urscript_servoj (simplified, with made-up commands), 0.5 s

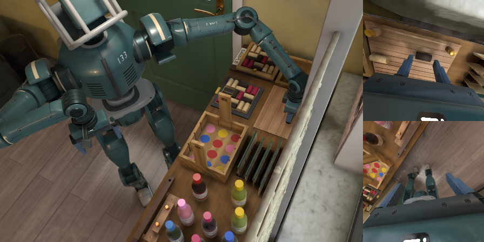R joints 115 39 -86 119 -63 97 -97, 333 -115 352, 0 0 -100, 0 -100 0, 110. L joints 88 78 -117 68 100 -64 24, 387 608 53, -2 1 -100, 59 -81 -2, 51. Torso joints 489. Base. Camera 968 6 1221, -55 13 -82, 42 90 -13
right: servoj([2.0073, 0.6749, -1.4981, 2.0831, -1.1014, 1.6959, -1.6904])
right: rq_move(0)
left: servoj([1.5349, 1.3615, -2.0360, 1.1903, 1.7470, -1.1223, 0.4234])
left: rq_move(137)
set_torso([0.489])
set_base([0.000, 0.000, 0.0000])

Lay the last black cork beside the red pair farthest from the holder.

left: servoj([1.5167, 1.3539, -2.0359, 1.1816, 1.7546, -1.1060, 0.4166])
